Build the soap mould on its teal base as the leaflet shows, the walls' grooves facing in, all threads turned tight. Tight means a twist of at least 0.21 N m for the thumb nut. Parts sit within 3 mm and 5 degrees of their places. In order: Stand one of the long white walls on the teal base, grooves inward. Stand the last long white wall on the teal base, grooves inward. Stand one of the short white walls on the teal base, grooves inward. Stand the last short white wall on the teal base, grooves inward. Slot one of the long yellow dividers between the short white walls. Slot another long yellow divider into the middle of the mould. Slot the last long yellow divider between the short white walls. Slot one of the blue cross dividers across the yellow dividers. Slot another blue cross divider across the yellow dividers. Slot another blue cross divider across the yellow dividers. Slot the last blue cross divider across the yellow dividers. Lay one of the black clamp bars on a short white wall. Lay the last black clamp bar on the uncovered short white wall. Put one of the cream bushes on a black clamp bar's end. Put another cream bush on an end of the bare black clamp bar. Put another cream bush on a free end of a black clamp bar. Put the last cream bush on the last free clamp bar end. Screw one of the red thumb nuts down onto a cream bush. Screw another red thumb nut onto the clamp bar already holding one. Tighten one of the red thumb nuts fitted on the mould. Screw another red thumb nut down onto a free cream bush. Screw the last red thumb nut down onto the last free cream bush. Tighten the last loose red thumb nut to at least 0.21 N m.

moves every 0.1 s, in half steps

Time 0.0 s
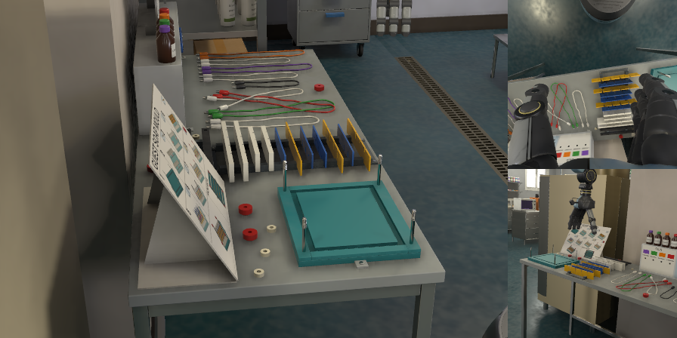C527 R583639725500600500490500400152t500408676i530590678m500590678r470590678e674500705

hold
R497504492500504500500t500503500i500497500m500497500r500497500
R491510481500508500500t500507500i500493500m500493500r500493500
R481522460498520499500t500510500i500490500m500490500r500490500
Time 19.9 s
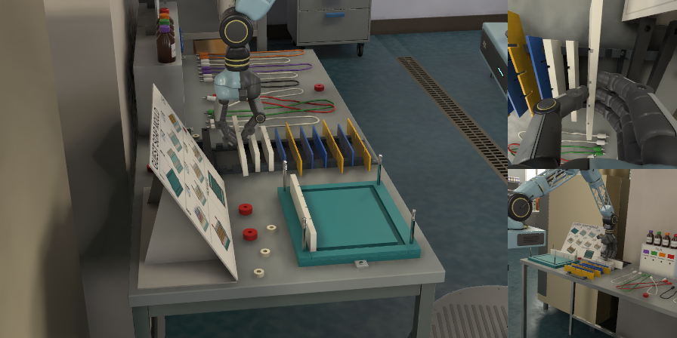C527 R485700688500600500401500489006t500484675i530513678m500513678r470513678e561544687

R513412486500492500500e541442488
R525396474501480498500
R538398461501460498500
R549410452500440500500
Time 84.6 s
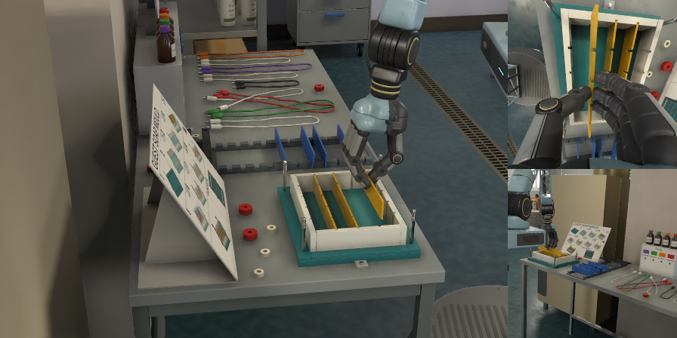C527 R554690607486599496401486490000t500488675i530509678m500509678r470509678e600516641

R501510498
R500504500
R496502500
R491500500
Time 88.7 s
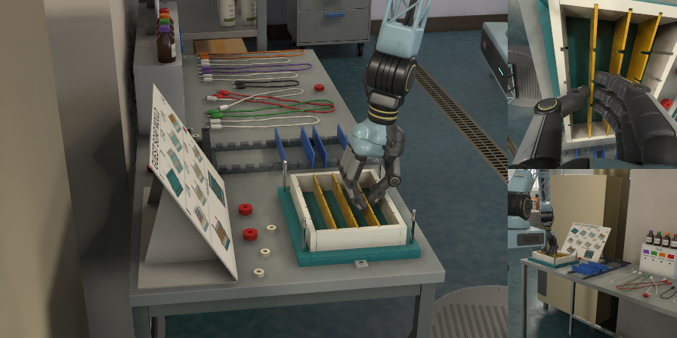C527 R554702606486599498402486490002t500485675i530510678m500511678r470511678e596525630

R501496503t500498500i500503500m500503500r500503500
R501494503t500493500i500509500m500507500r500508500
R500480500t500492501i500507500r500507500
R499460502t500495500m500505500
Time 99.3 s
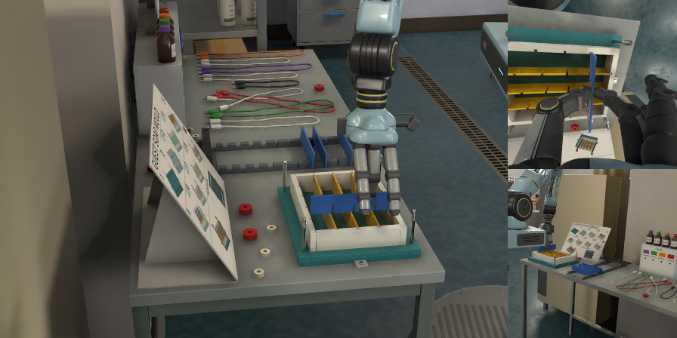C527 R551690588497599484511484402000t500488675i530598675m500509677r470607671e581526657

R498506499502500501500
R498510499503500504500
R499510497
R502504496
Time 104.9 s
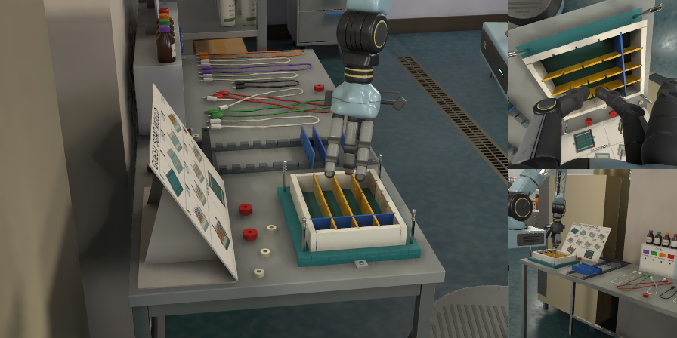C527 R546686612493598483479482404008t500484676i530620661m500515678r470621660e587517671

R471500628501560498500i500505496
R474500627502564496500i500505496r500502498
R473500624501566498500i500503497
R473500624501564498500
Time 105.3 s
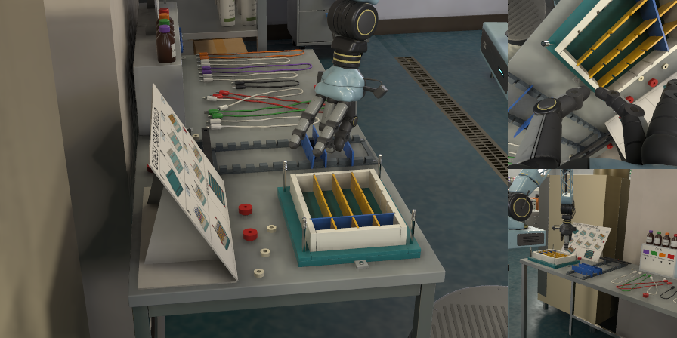C527 R540686640488598488436483426008t500484676i530624658m500515678r470624657e591514678

R473500624501562498500i500502498
R472500626501560498500
R471504628501556498500
R472514626501552498500
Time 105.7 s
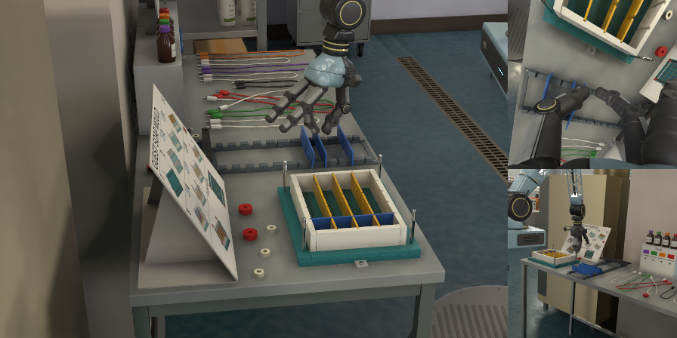C527 R534686666485599493411483458008t500484676i530623659m500515678r470625657e592513686

R473526620501550498500
R478540594500542500500
R485548566502530501500
R493546534502516501500
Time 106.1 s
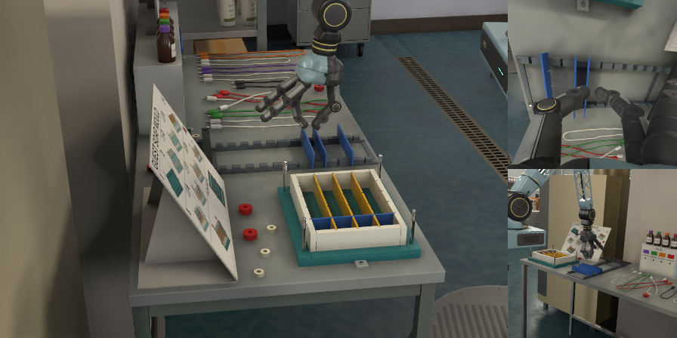C527 R530693686484599497402484487008t500484676i530623658m500515678r470625657e586518692

R496536514502506501500
R499518502
hold
hold
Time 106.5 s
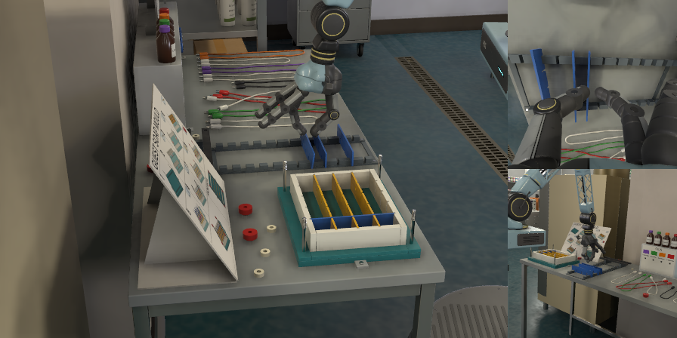C527 R530698687484599498402484489008t500484676i530623658m500515678r470625657e582521691

R500500500
hold
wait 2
R503516499
R506530501
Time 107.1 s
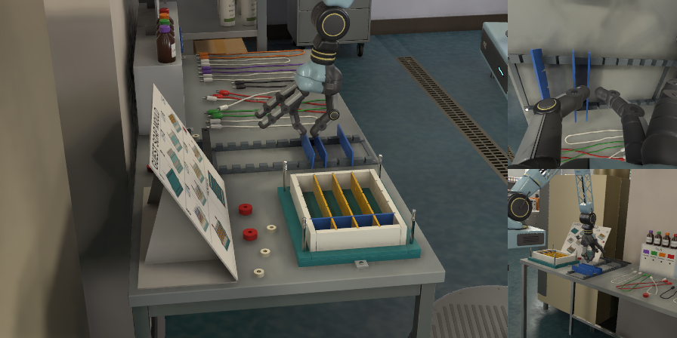C527 R530698687484599498402484489008t500484676i530623658m500515678r470625657e581521691

R504538500
R502532501
R500524500
R500518500
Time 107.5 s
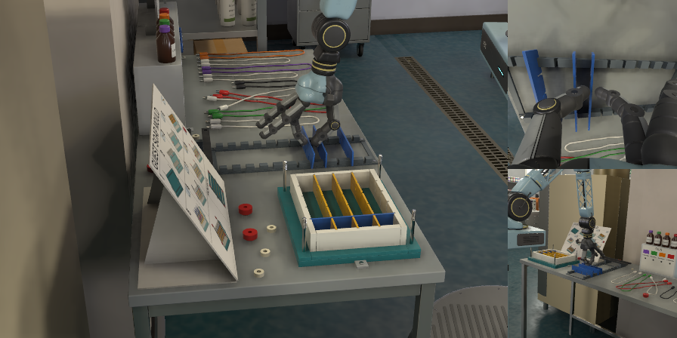C527 R530705687484599498402484489008t500484676i530623658m500515678r470625657e576526690

R496512500
R494508499
Rt500499500
hold
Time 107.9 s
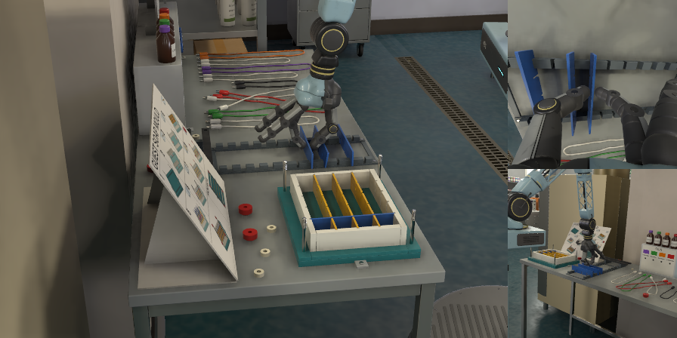C527 R529707687484599498402484489007t500484676i530623658m500515678r470625657e575528690

hold
hold
hold
Rt500502500i500501498m500497500
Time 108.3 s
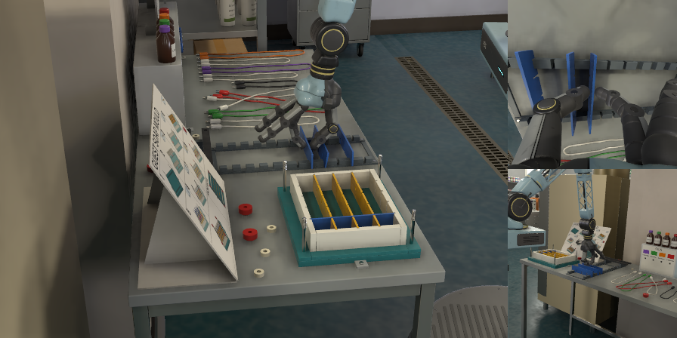C527 R529707687484599498402484489008t500483676i530623658m500515678r470625657e575528690

Rt500505500m500494500
hold
Rt500505500m500494500
R500496500t500505498i500504496m500491496r500499501
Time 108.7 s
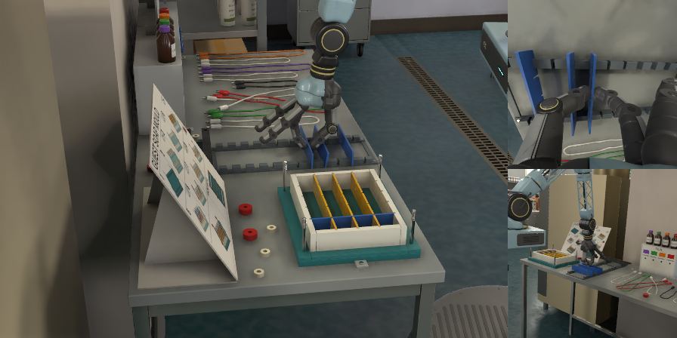C527 R529707687484599498402484489001t500487676i530620661m500511679r470625657e575528690

R500486500t500513493i500501499m500478488r500493506
R500472496t500521489i500498502m500467480
R503450488500498500500t500522488i500495504m500466479r500492506
R508434473501488498500i500494504r500492506
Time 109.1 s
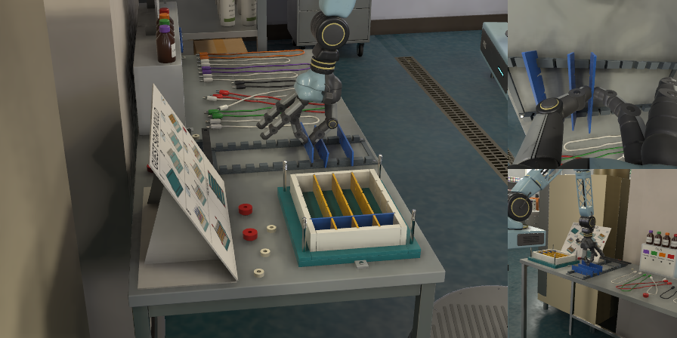C527 R530702686484599498402484489000t500488675i530616664m500509678r470618663e579524690

R512426450500470500500i500494504r500492506
R518432429502452501500i500494504m500466480r500492505
R523444409502440501500i500492505r500492505
R525460395503434499500r500492505
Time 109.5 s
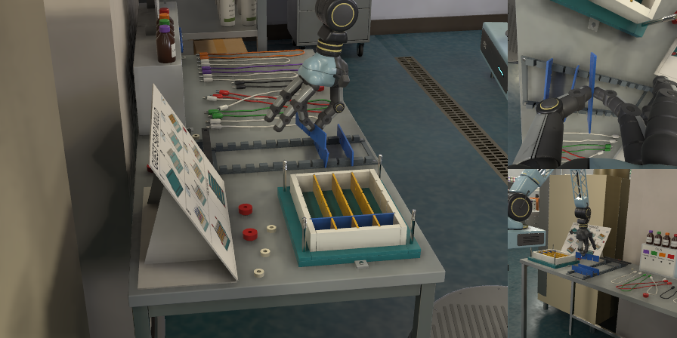C527 R533688673484599495409484461000t500488675i530608670m500509678r470608669e590514688

R527474387503436499500i500494503r500492505
R528484383500436500500i500496502r500492505
R530492379500438500500i500496502r500494503
R529498381500440500500i500495502
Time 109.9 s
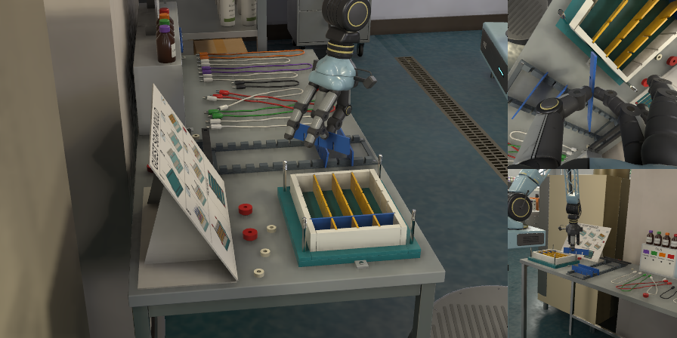C527 R538684650488599490435485425000t500489675i530601673m500509678r470599675e592512683

R528502378500444500500
R530502375499448502500i500496502r500497501
R531502373499450502500
R531506378499450502500
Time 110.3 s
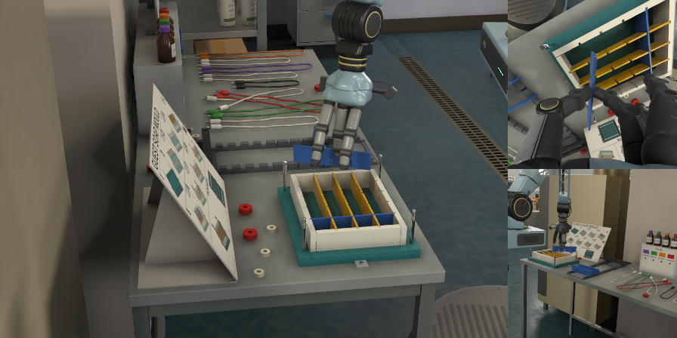C527 R544685625491599487468485407000t500489675i530596676m500509678r470595676e590515674

R527510387499450502500i500498501
R524514401498452499500
R519516423497458501500e465532486
R514518447497464501500
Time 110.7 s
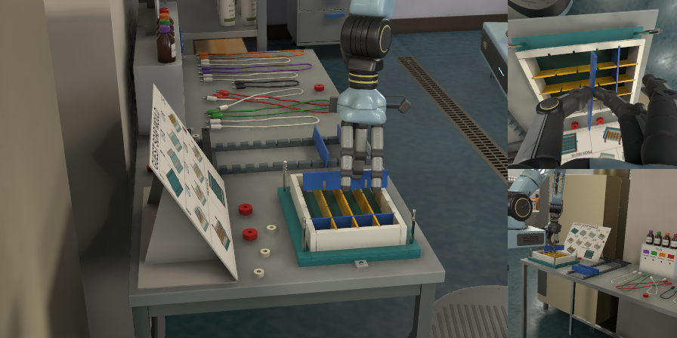C527 R549687605496599485500485401000t500489675i530595677m500509678r470595676e584520667

R507518470499476502500
R503516484500488500500
R501510494500496500500
hold
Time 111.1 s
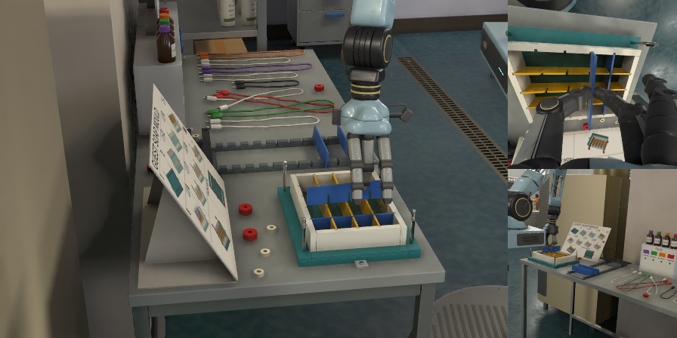C527 R550691600497599484512485402000t500489675i530595677m500509678r470595676e581524665

hold
R501498503
hold
hold
hold
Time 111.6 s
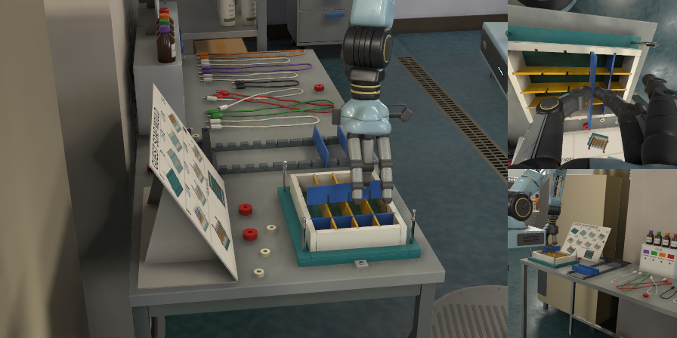C527 R550690600497599484512485402000t500489675i530595677m500509678r470595676e581524666

R500506500500500504500
R499510502502500510500
R501508498
R501504494
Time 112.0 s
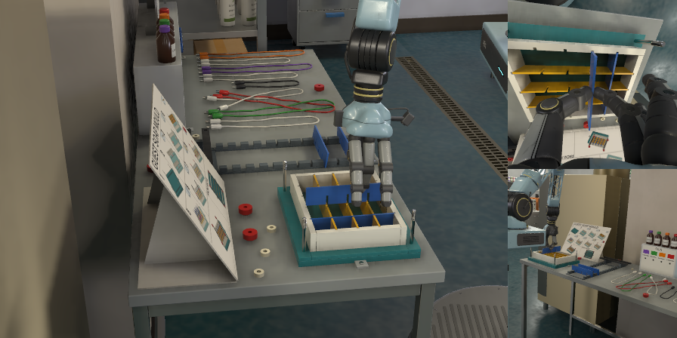C527 R550692600493599485512486402000t500489675i530595677m500509678r470595676e583523660

R500504500
R500504504
R502502501
R502502496
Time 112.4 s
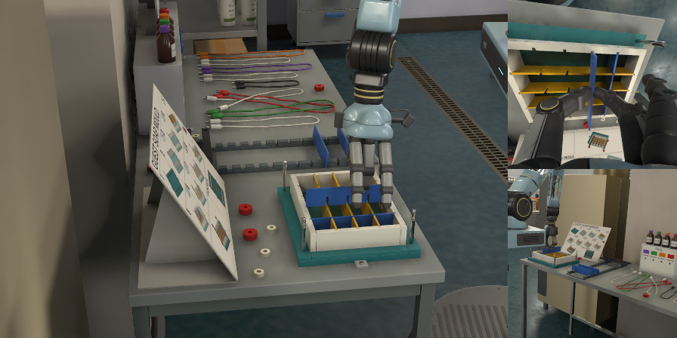C527 R550692600493599485512486402000t500489675i530595677m500509678r470595676e583523660

R500502500
R497502505
R498502504
R502502496
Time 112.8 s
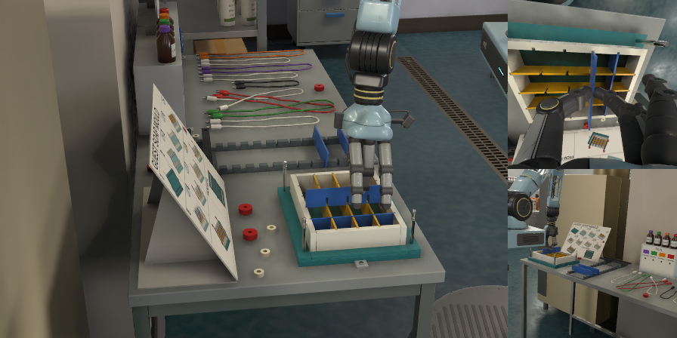C527 R549693601493599485512486402000t500489675i530595677m500509678r470595676e583523659

R501502498
R500502504
R498502504
R501504498
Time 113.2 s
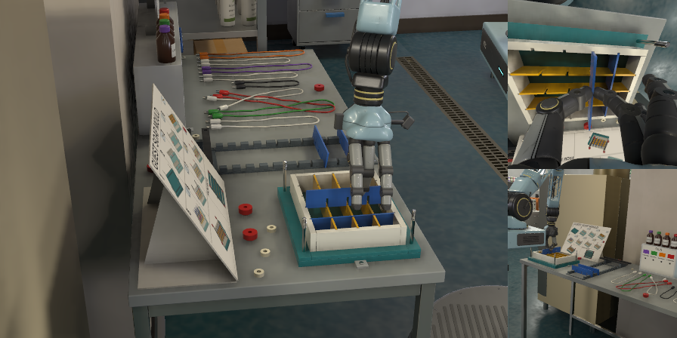C527 R549694601493599485512486402000t500489675i530595677m500509678r470595676e583524659

R500504496
R500504500
R499506502
hold
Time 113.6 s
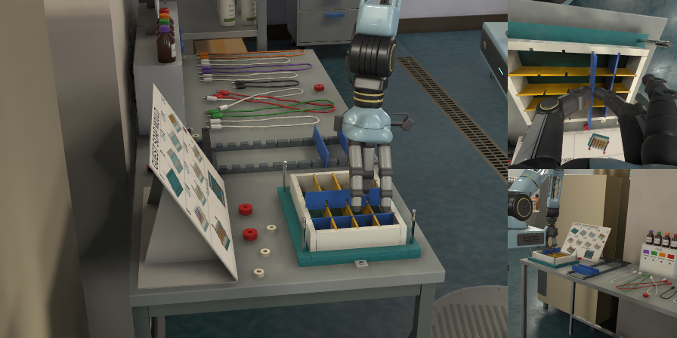C527 R549695600493599485512486402000t500489675i530595677m500509678r470595676e582524658

R500504500501500498500
hold
hold
R500500500
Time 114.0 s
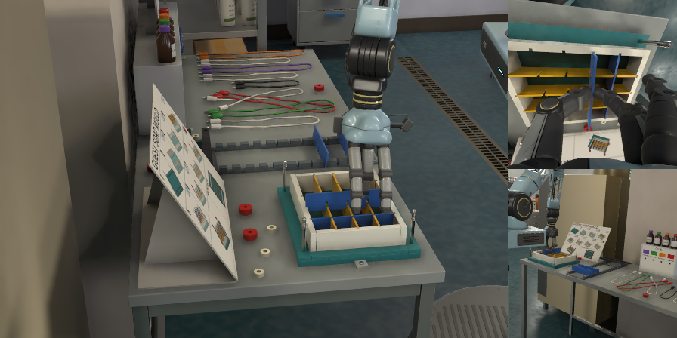C527 R549695600494599485512486402000t500489675i530595677m500509678r470595676e581525658

hold
hold
R500506500499500502500
R501512498t500520490m500465479
R501516498497500501500
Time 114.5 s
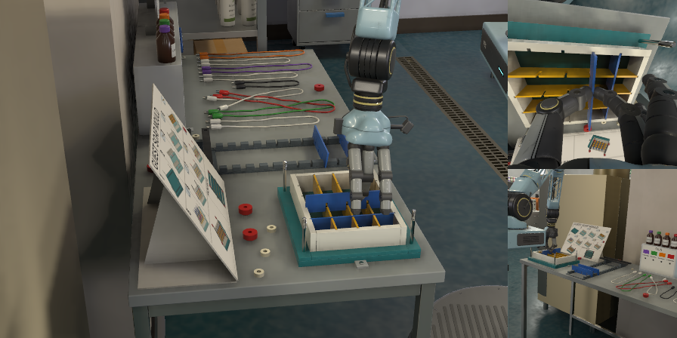C527 R549696600493599485512486402000t500489675i530595677m500509678r470595676e581526657

R500518500
R499518502496500500500
R502520501
R502520501496498500500
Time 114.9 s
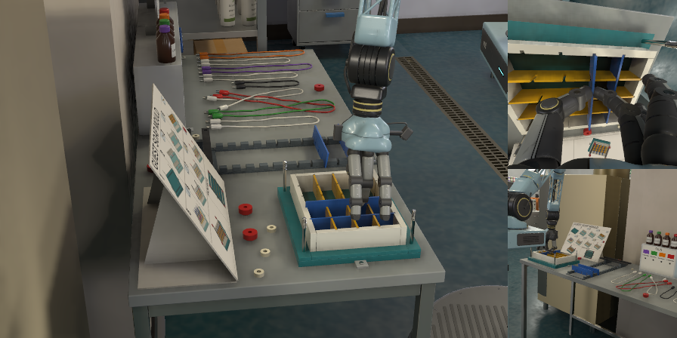C527 R549700600493598483512484402000t500489675i530595677m500509678r470595676e579528656

R502518501
R499514502
R500510500
hold
